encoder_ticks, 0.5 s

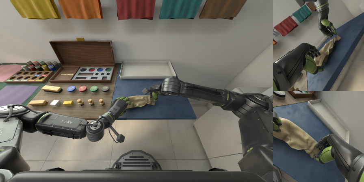R joints 70 43 -79 122 45 -81 68, 448 -106 856, -5 0 -100, 98 19 -5, 24, tips 15 28 124, 21 66 125, 4 67 125, -13 67 122, -27 69 109. L joints 64 50 -109 139 -26 -65 87, 390 61 844, 54 -21 -81, -67 47 -57, 42, tips 15 -18 125, 21 -75 125, 4 -76 126, -13 -76 122, -27 -78 109. Torso joints 358. Base. Head 0 49. Camera 100 0 1324, 66 0 -75, 0 -100 0
2844,2536,1147,3437,2556,1128,2818,24,15,28,124,21,66,125,4,67,125,-13,67,122,-27,69,109,2778,2613,806,3625,1748,1304,3041,42,15,-18,125,21,-75,125,4,-76,126,-13,-76,122,-27,-78,109,358,0,0,2048,2049,2602

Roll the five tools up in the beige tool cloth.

2843,2537,1146,3437,2554,1128,2819,24,15,28,124,21,67,125,4,67,125,-13,67,122,-27,69,109,2761,2601,805,3607,1727,1303,3047,42,15,-19,125,21,-76,125,4,-76,126,-13,-76,122,-27,-78,109,358,0,0,2048,2049,2602
